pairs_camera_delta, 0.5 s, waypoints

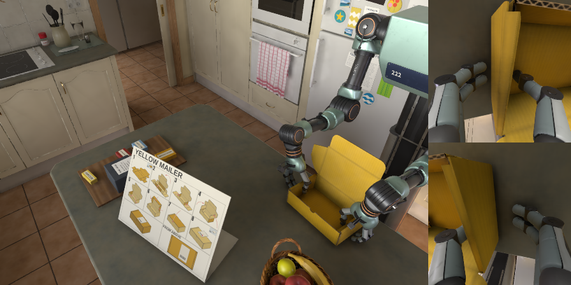R 336 179 1216, 22 89 39, -50 -24 83, 43, tips 0 -31 146, 12 29 147, -12 30 147. L 472 301 1056, -6 63 77, -54 -67 51, 41, tips 0 29 146, 12 -29 146, -12 -29 147. Base. Camera 942, -4 -78 -63

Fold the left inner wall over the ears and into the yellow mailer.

R: position x=+0 y=-43 z=-40 rotation rx=-1.5 ry=+0.5 rz=-0.2 grip=-1 thumb thumb_x=+0 thumb_y=+1 thumb_z=+0 index index_x=+0 index_y=+2 index_z=+0 middle middle_x=+0 middle_y=+0 middle_z=+0 | L: position x=+0 y=-1 z=-3 rotation rx=+0.3 ry=-0.8 rz=+0.9 grip=-8 thumb thumb_x=+0 thumb_y=+1 thumb_z=+0 index index_x=+0 index_y=+8 index_z=+0 middle middle_x=+0 middle_y=+10 middle_z=+0 | base forward=+0 left=+0 turn_left=+0.0
